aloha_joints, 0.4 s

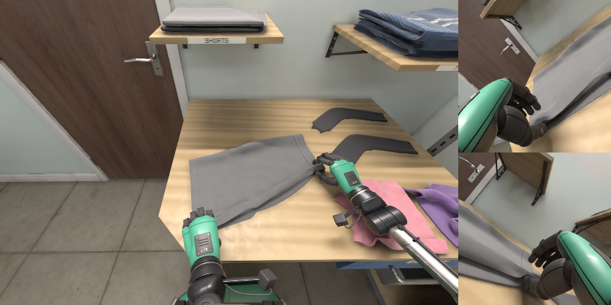R joints -19 46 -1 106 20 9 21, 493 -305 838, 71 21 -67, 64 19 74, 23, tips 15 27 124, 21 65 126, 4 66 125, -12 66 122, -27 68 109. L joints 10 31 -78 132 -56 -101 82, 296 55 837, 46 11 -88, -85 -22 -47, 22, tips 15 -28 125, 21 -65 125, 4 -65 125, -12 -65 121, -27 -67 109. Torso joints 266. Base. Head 0 42. Camera 127 0 1319, 67 0 -74, 0 -100 0
[0.172, 0.546, -1.369, 2.303, -0.982, -1.756, 1.436, 0.23, 0.015, -0.028, 0.125, 0.021, -0.065, 0.125, 0.004, -0.065, 0.125, -0.012, -0.065, 0.121, -0.027, -0.067, 0.109, -0.330, 0.806, -0.022, 1.857, 0.351, 0.165, 0.367, 0.24, 0.015, 0.027, 0.124, 0.021, 0.065, 0.126, 0.004, 0.066, 0.125, -0.012, 0.066, 0.122, -0.027, 0.068, 0.109, 0.266, 0.000, 0.000, 0.000, 0.001, 0.732]

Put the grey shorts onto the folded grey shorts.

[0.148, 0.538, -1.359, 2.318, -1.004, -1.755, 1.413, 0.38, 0.015, -0.021, 0.125, 0.021, -0.072, 0.125, 0.004, -0.073, 0.125, -0.012, -0.073, 0.122, -0.027, -0.075, 0.109, -0.361, 0.814, 0.007, 1.886, 0.357, 0.157, 0.370, 0.37, 0.015, 0.021, 0.124, 0.021, 0.072, 0.126, 0.004, 0.073, 0.125, -0.012, 0.073, 0.122, -0.027, 0.075, 0.109, 0.267, 0.000, 0.000, 0.000, 0.001, 0.731]
